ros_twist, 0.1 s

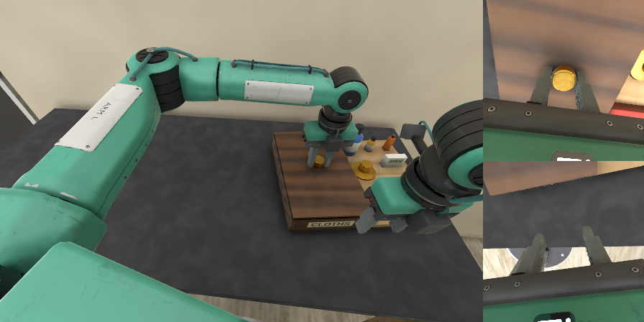R 390 -139 158, 8 5 -100, 38 -93 -2, 52. L 584 -27 90, 0 0 -100, 37 -93 1, 31. Base. Head 20 46. Camera 132 27 515, 65 24 -72, 34 -94 0

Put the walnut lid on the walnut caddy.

right_twist: {linear: {x: 0.000, y: 0.000, z: 0.000}, angular: {x: 0.00, y: 0.00, z: 0.00}}
right_gripper: {position: 0.052}
left_twist: {linear: {x: 0.000, y: 0.000, z: -0.015}, angular: {x: 0.00, y: 0.00, z: 0.00}}
left_gripper: {position: 0.021}
cmd_vel: {linear: {x: 0.000, y: 0.000}, angular: {z: 0.00}}
head: {pan: 0.00, tilt: 0.00}
